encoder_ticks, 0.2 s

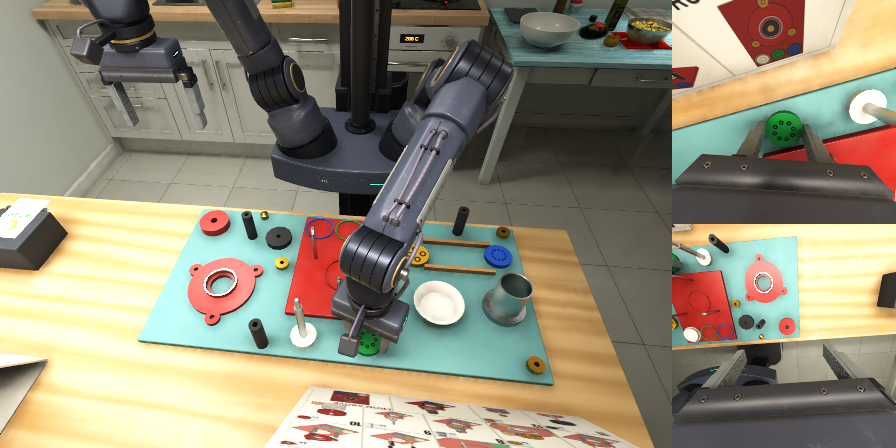R joints 4 6 9 83 -21 93 4, 408 -294 1172, 0 0 -100, 1 -100 0, 110. L joints -13 64 5 55 -26 69 5, 618 62 890, 0 0 -100, -35 -93 0, 52. Torso joints 513. Base. Camera 912 59 1495, -67 -10 -73, -12 99 -3
2088,2114,2149,2990,1812,3105,2091,110,1903,2772,2103,2678,1756,2830,2109,52,513,0,0,2048

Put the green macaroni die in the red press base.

2088,2114,2149,2991,1812,3105,2091,110,1904,2770,2111,2675,1749,2836,2107,40,513,0,0,2048
